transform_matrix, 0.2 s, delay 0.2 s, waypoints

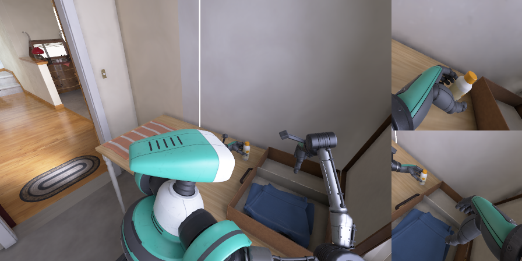R 585 -117 284, 4 9 -99, 87 49 8, 78, tips 15 0 125, 22 93 126, 4 93 126, -13 94 122, -28 95 107. L 711 249 66, 59 -73 -34, -77 -64 1, 62, tips 15 -8 124, 21 -85 125, 4 -86 125, -12 -86 122, -28 -88 110. Base. Camera -83 -392 785, 47 73 -50, 84 -55 -1
right matrix: -0.496 0.867 0.039 0.585 0.866 0.491 0.094 -0.117 0.063 0.081 -0.995 0.284; gripper: 0.078; thumb: 0.015 0.000 0.125; index: 0.022 0.093 0.126; middle: 0.004 0.093 0.126; ring: -0.013 0.094 0.122; little: -0.028 0.095 0.107
left matrix: 0.226 -0.772 0.594 0.711 -0.257 -0.635 -0.728 0.249 0.940 0.012 -0.342 0.066; gripper: 0.062; thumb: 0.015 -0.008 0.124; index: 0.021 -0.085 0.125; middle: 0.004 -0.086 0.125; ring: -0.012 -0.086 0.122; little: -0.028 -0.088 0.110
base: 0.000 0.000 0.000

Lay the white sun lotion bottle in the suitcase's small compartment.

right matrix: -0.496 0.867 0.044 0.584 0.866 0.491 0.097 -0.117 0.062 0.086 -0.994 0.283; index: 0.021 0.093 0.126; middle: 0.004 0.091 0.126; ring: -0.013 0.093 0.121
left matrix: 0.230 -0.774 0.590 0.711 -0.263 -0.633 -0.729 0.249 0.937 0.012 -0.349 0.066; gripper: 0.056; thumb: 0.015 -0.013 0.124; index: 0.021 -0.083 0.125; middle: 0.004 -0.084 0.125; ring: -0.012 -0.083 0.122; little: -0.028 -0.087 0.109
